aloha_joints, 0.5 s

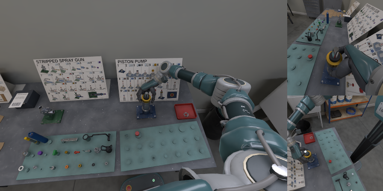R joints 57 40 -79 62 121 -68 -54, 515 -144 143, -45 17 -88, 38 93 -2, 52, tips 15 13 124, 24 80 126, 7 80 125, -10 40 66, -21 39 60. Torso joints 873. Base. Head -15 55. Camera 123 -25 784, 55 -15 -82, -26 -97 0
[1.000, 0.702, -1.378, 1.076, 2.111, -1.180, -0.947, 0.54, 0.015, 0.013, 0.124, 0.024, 0.080, 0.126, 0.007, 0.080, 0.125, -0.010, 0.040, 0.066, -0.021, 0.039, 0.060, 0.873, 0.000, 0.000, 0.000, -0.261, 0.959]

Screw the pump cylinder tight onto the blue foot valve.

[1.167, 0.146, -1.619, 0.385, 1.869, -1.869, -1.919, 0.54, 0.015, 0.013, 0.124, 0.025, 0.080, 0.126, 0.007, 0.080, 0.125, -0.010, 0.040, 0.066, -0.021, 0.039, 0.060, 0.873, 0.000, 0.000, 0.000, -0.260, 0.959]
